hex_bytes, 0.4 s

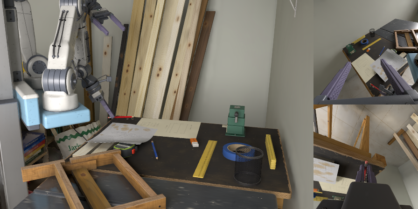R -207 516 1553, 50 86 5, -9 0 100, 6. L -184 130 1572, 63 53 -57, -73 14 -67, 80. Camera 539, 0 29 96, 100 0 0

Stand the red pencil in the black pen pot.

5556547E19657B55C5FFF800800800800800800000
